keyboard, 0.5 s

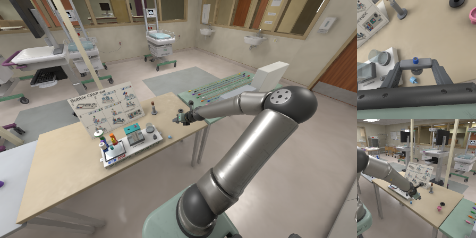R -2 575 577, -51 71 48, 86 40 32, 59. Base. Camera 706, 0 69 72, 100 0 0

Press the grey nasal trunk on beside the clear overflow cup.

> x10 B -1 120 0.2
